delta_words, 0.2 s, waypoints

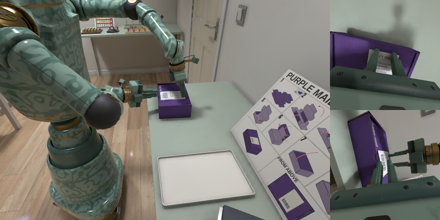R -52 416 727, 87 20 45, 20 -98 5, 12. L 81 421 739, 23 97 2, 7 0 -100, 30. Base. Camera 505, -1 58 82, 100 1 0

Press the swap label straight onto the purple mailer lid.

R left 22 down 14 near 2 ccw 1 tipleft 2 L left 11 up 11 tipaway 0 B500500500
